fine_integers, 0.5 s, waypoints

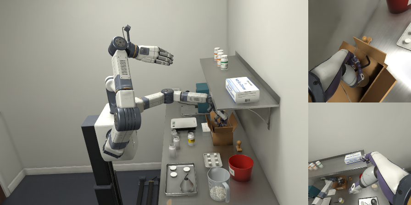R 337 -99 1709, 36 72 -60, 92 -36 11, 96, tips 15 -12 123, 21 106 124, 4 106 125, -13 107 122, -28 104 102. L 688 382 1042, -18 18 -97, -90 36 23, 0, tips 17 -36 106, 19 -53 108, 6 -44 67, -10 -42 59, -21 -41 54. Camera 431 -1293 2007, -11 91 -40, 99 7 -11
33745,-9890,170929,-20198,-14580,-10992,9600,1493,-1201,12307,2112,10563,12425,394,10631,12533,-1255,10666,12163,-2814,10435,10223,68809,38201,104201,17058,-25516,-3884,0,1743,-3635,10646,1948,-5279,10790,629,-4365,6745,-999,-4170,5934,-2142,-4060,5393

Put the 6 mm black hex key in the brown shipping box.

33766,-9841,170927,-20195,-14587,-10988,9600,1492,-1200,12307,2112,10562,12425,393,10631,12533,-1256,10666,12164,-2815,10434,10224,68865,38298,94456,16899,-25687,-3749,0,1741,-3888,10558,1995,-4924,10534,629,-4394,6695,-1005,-4167,5983,-2102,-4062,5406
